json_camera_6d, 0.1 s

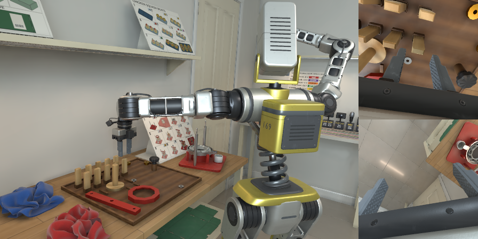R 502 -238 1317, -4 98 20, -97 1 -26, 110. L -257 155 1210, -4 98 19, 57 -14 81, 42. Base. Camera 522, 4 -98 -20
{"right": {"position": [0.502, -0.238, 1.317], "rotation": [0.255, 0.200, -0.946, -0.966, 0.011, -0.258], "gripper": 0.110}, "left": {"position": [-0.257, 0.155, 1.210], "rotation": [-0.822, -0.140, 0.551, 0.568, -0.136, 0.812], "gripper": 0.042}, "base": [0.000, 0.000, 0.000]}

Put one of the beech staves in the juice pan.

{"right": {"position": [0.502, -0.238, 1.317], "rotation": [0.255, 0.200, -0.946, -0.966, 0.012, -0.258], "gripper": 0.110}, "left": {"position": [-0.257, 0.158, 1.211], "rotation": [-0.827, -0.139, 0.544, 0.561, -0.137, 0.817], "gripper": 0.042}, "base": [0.000, 0.000, 0.000]}
